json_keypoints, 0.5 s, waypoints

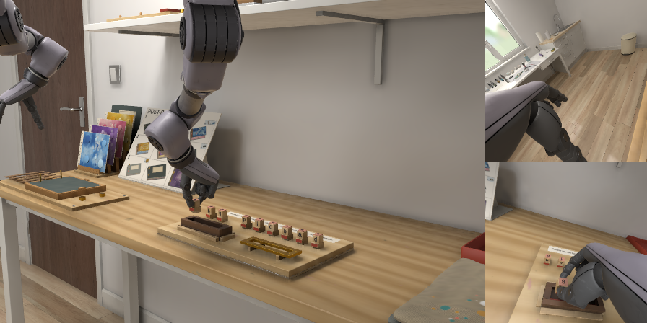R 257 -256 92, 29 9 -95, 25 -97 -1, 3, tips 15 35 124, 22 61 125, 5 44 68, -12 41 60, -27 38 55. L 578 178 257, 16 -2 -99, -1 -100 2, 96, tips 15 12 123, 26 -105 124, 5 -106 125, -16 -106 122, -40 -102 103. Camera -960 -29 406, 95 -27 -17, -27 -96 0
{"right": {"points": [221.9, -266.4, 206.2, 254.0, -244.6, 92.1, 259.7, -266.6, 91.8], "thumb": [14.9, 34.7, 124.1], "index": [21.7, 61.1, 125.1], "middle": [5.0, 43.9, 68.0], "ring": [-11.5, 41.0, 60.3], "little": [-27.3, 38.3, 54.9]}, "left": {"points": [558.7, 179.9, 375.5, 577.5, 119.6, 258.1, 578.2, 235.6, 256.0], "thumb": [15.0, 12.0, 123.1], "index": [25.9, -105.4, 124.4], "middle": [5.0, -106.2, 125.3], "ring": [-16.1, -106.4, 121.7], "little": [-39.7, -102.0, 103.2]}}

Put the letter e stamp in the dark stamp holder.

{"right": {"points": [221.4, -263.3, 196.7, 253.8, -242.7, 82.5, 258.9, -262.1, 82.2], "thumb": [16.1, 39.6, 122.8], "index": [21.7, 56.5, 123.6], "middle": [5.0, 43.8, 68.1], "ring": [-11.4, 41.1, 60.3], "little": [-27.0, 38.4, 54.8]}, "left": {"points": [558.7, 179.7, 375.4, 577.5, 119.3, 258.1, 578.2, 235.3, 255.9]}}
